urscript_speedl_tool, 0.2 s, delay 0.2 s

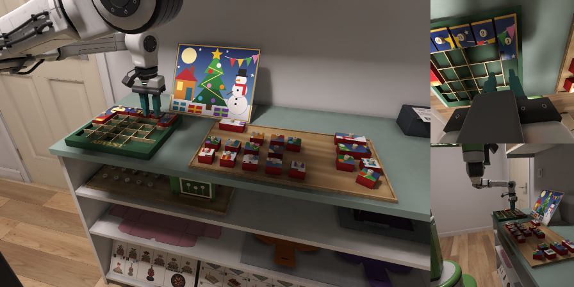R -211 379 816, 0 100 0, 97 1 -25, 30. Base. Camera 467, 0 52 85, 100 0 0

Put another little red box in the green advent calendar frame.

speedl(in_tool([-0.026, 0.233, -0.004, 0.00, -0.02, -0.02]), a=5)
rq_move(175)
set_base([0.000, 0.000, 0.00])
